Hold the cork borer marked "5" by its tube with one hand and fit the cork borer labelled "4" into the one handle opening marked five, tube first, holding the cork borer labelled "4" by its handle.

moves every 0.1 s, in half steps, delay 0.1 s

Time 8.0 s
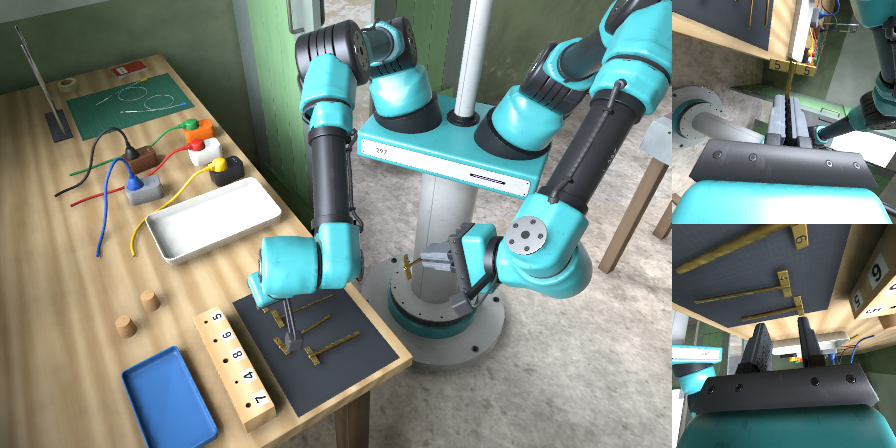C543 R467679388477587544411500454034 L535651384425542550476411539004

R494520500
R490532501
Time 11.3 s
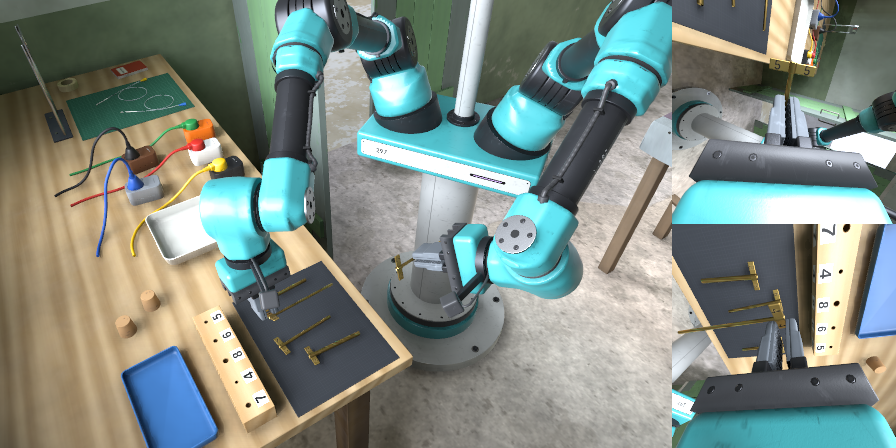C543 R466664367512598482419499442009 L530651384425543550476411539004

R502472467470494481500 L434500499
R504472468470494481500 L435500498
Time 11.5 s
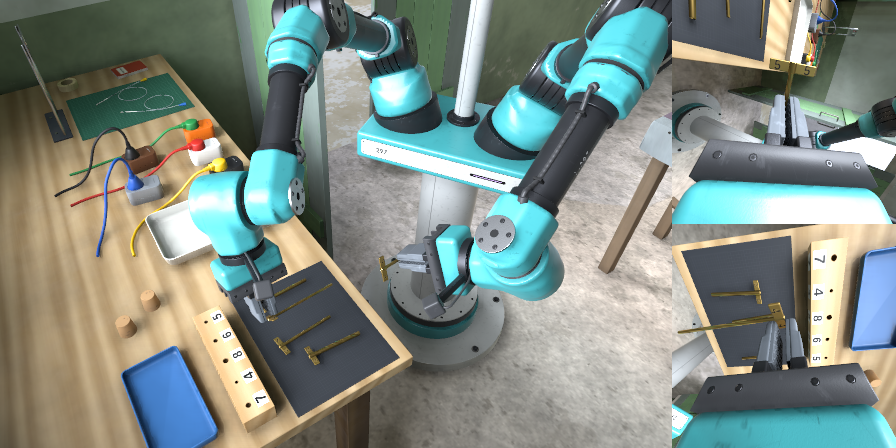C543 R467661363519594472420498440009 L523651384425543550476411539004

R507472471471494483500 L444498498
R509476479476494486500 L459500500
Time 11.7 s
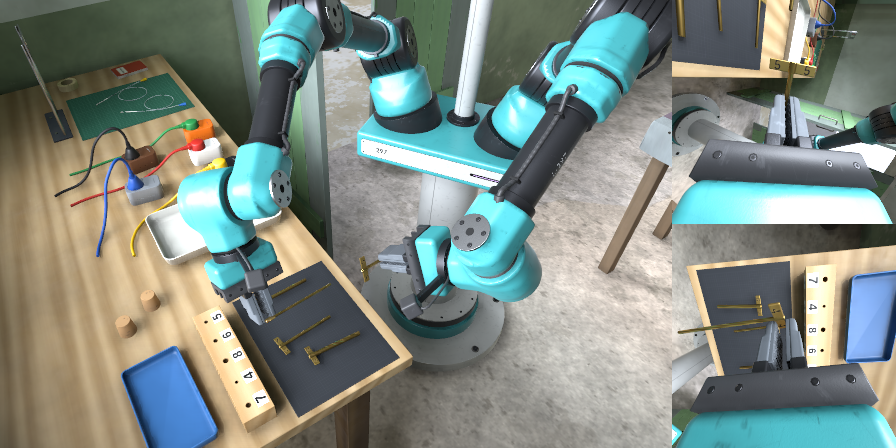C543 R467658360526589462421497439009 L516651383425543550476411539004

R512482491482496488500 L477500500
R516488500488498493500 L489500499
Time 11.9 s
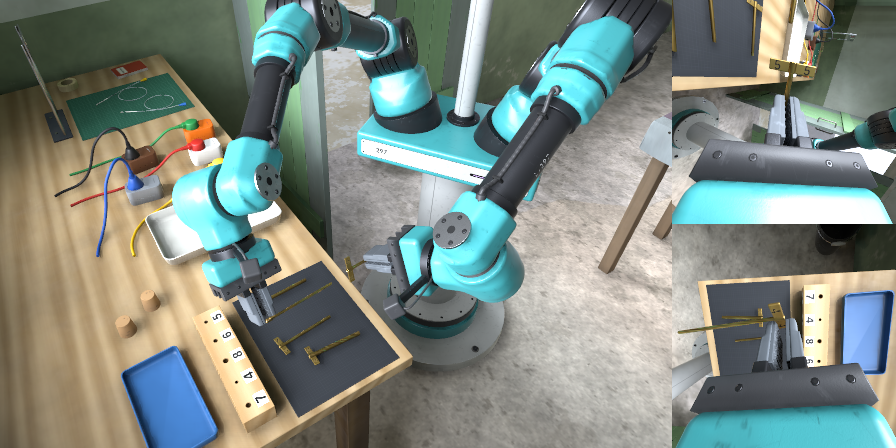C543 R468655357532583454422495437009 L511651384425543550476411539004

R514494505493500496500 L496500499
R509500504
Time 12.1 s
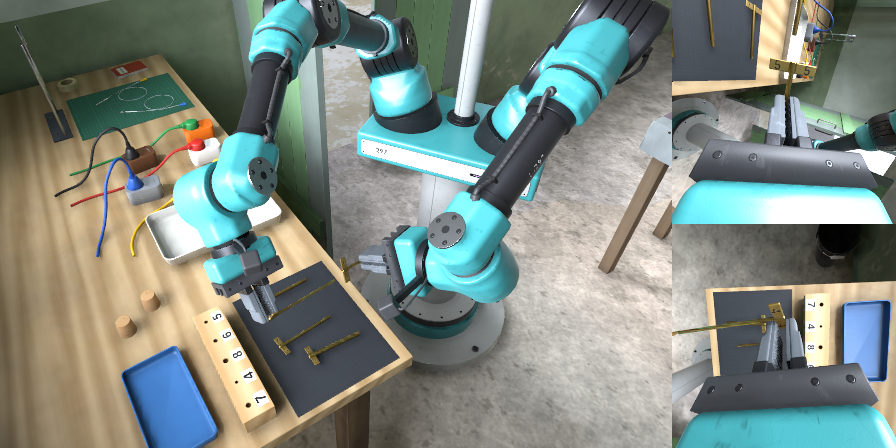C543 R470654357535579450423494437009 L510651383425543550476411539004

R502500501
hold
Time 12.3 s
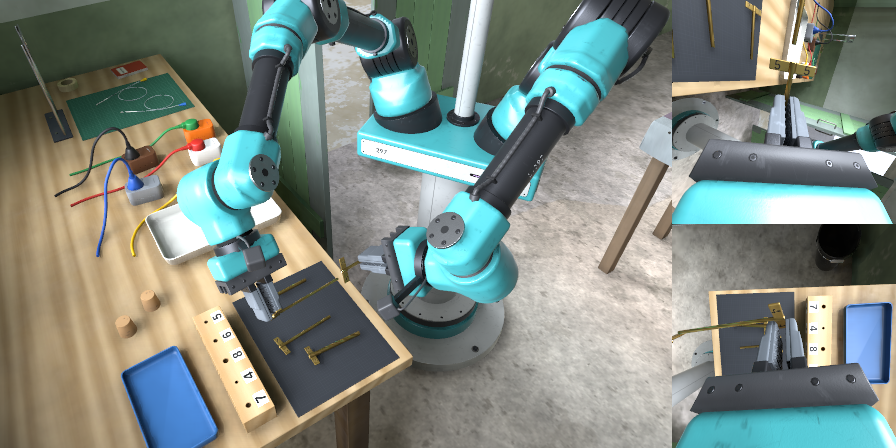C543 R471654357535579449423494437009 L510651383425542550476411539004

hold
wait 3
R498500509
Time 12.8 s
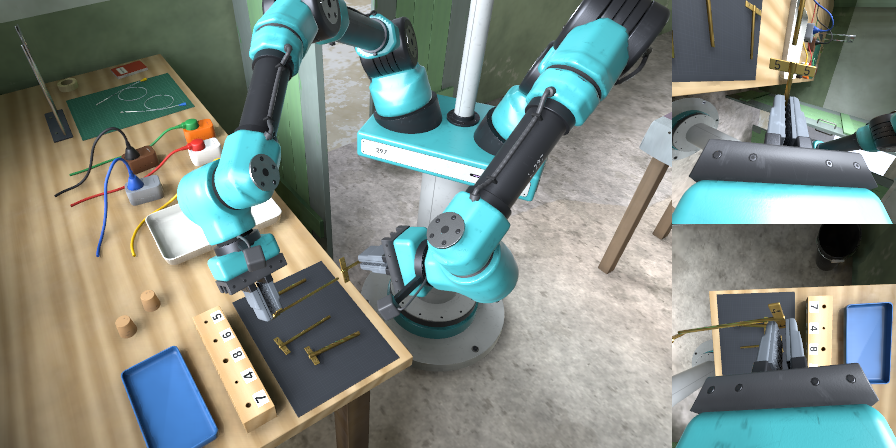C543 R471654357535579449423494437009 L510651383425542550476411539004

R498500515
R500500515
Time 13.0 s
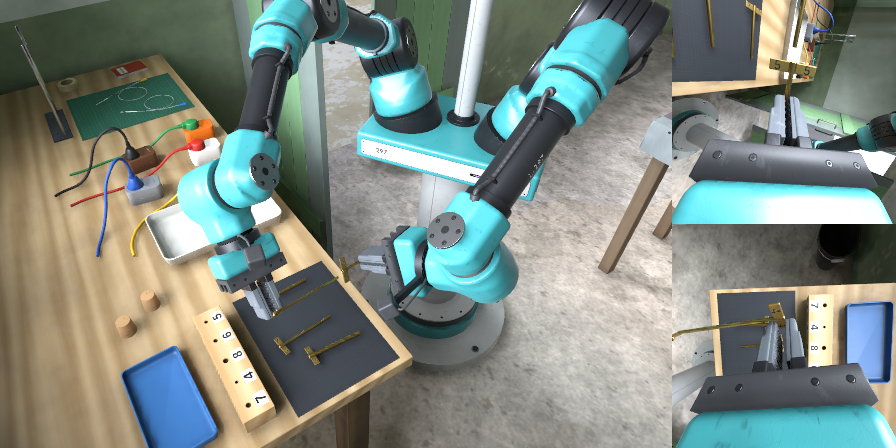C543 R471654359535579449423494437009 L510651383425542550476411539004

R504502507
hold
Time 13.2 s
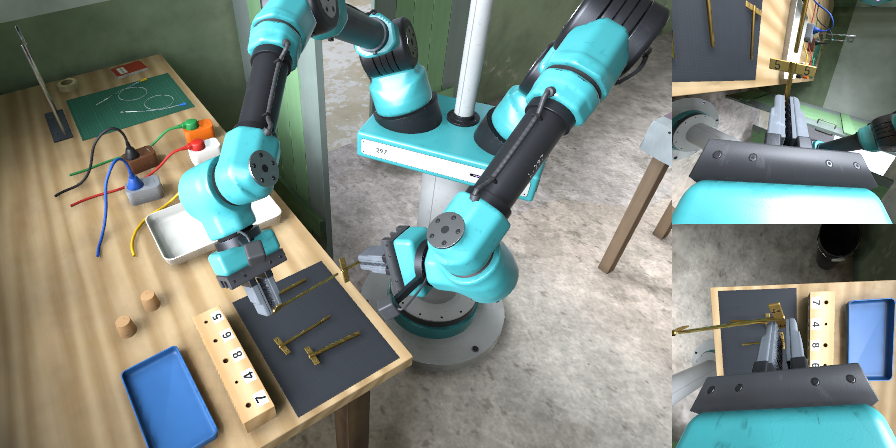C543 R471654360535579449423494437009 L510651383425542550476411539004

hold
hold
hold
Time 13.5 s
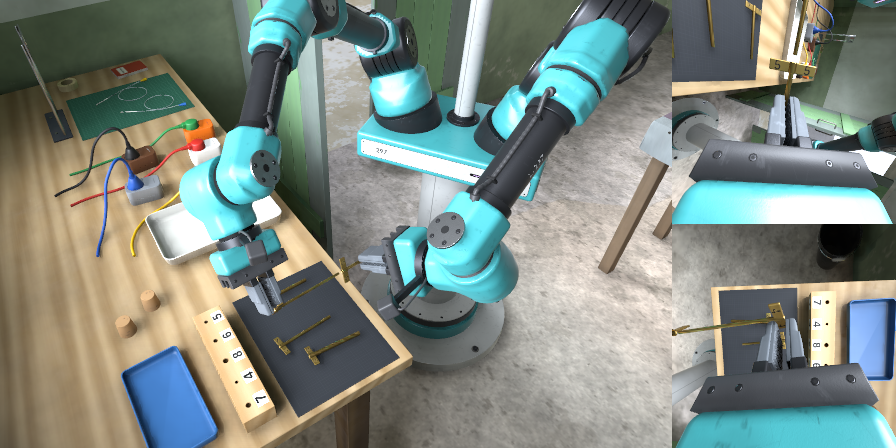C543 R471654360535579449423494437009 L510651383425542550476411539004

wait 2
R504500501
R507500502
R507500504
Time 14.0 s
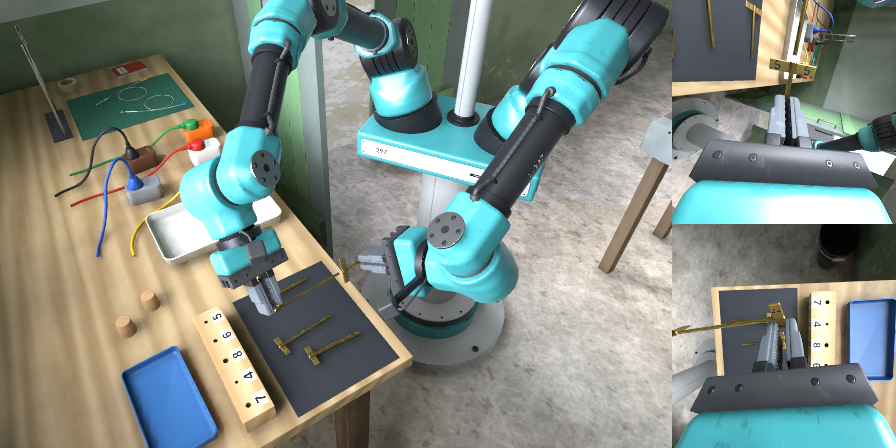C543 R472654360535579449423494437009 L510651383425542550476411539004

R506500507
R505500505
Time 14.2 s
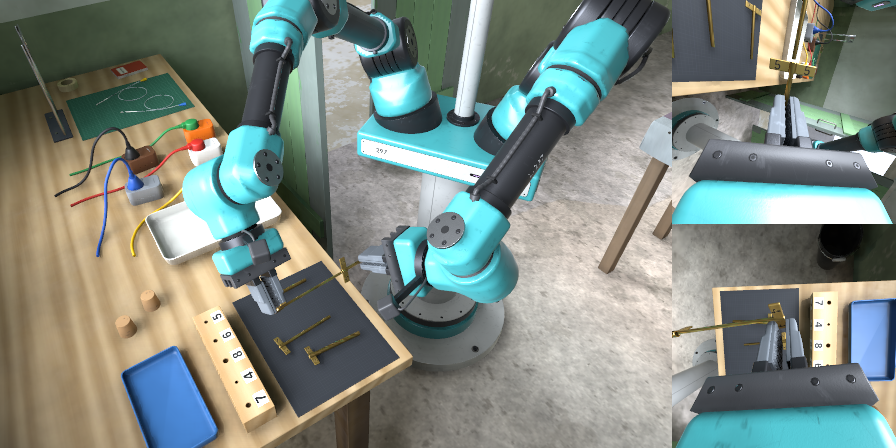C543 R472654360535579449423494437009 L510651383425542550476411539004

R505500505
hold
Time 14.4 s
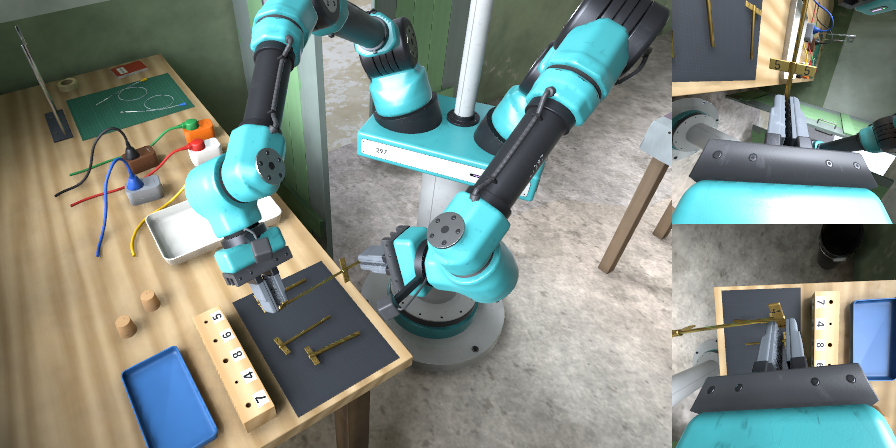C543 R473654361535579449423494437009 L510651383425542550476411539004

hold
hold
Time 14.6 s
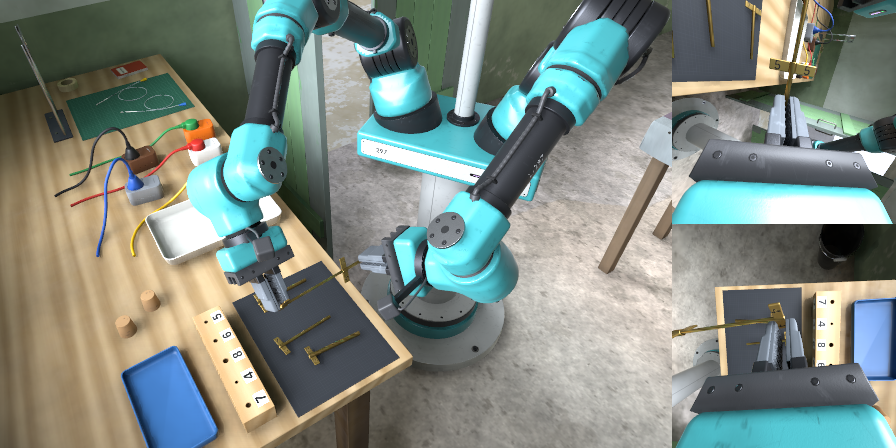C543 R473654362535579449423494437009 L510651383425542550476411539004

R505500503
R508500506
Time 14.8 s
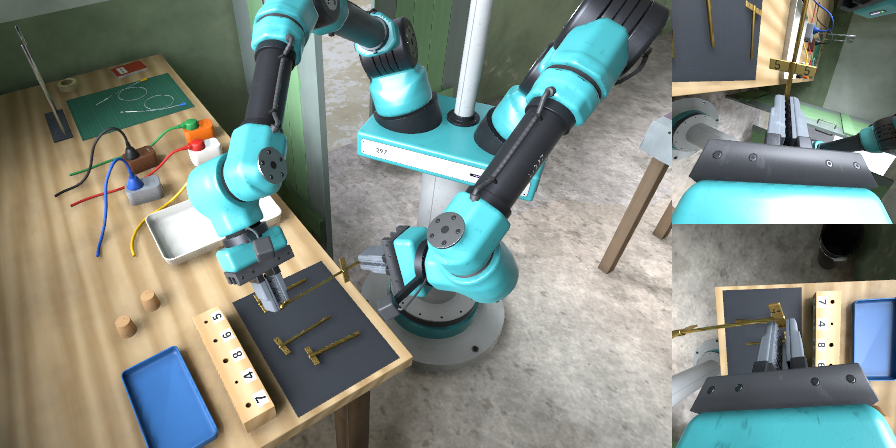C543 R473654362535579449423494437009 L510651383425542550476411539004

R516500512
R522502519
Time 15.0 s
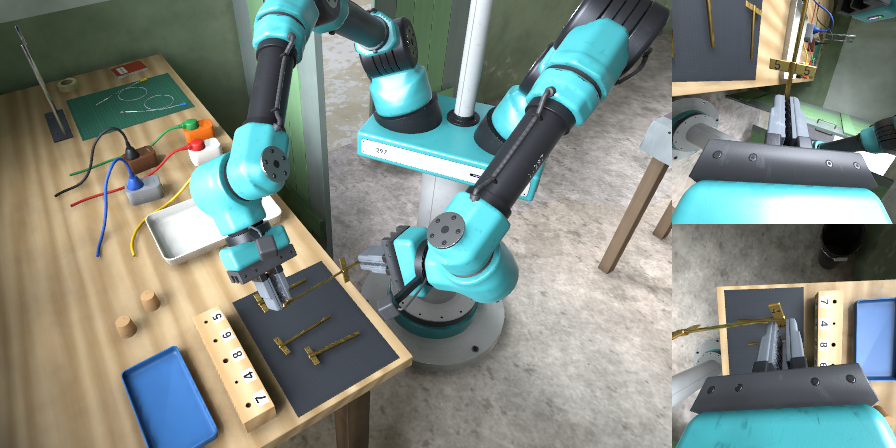C543 R475654363535579449423494437009 L510651383425542550476411539004

R529502523
R534502526
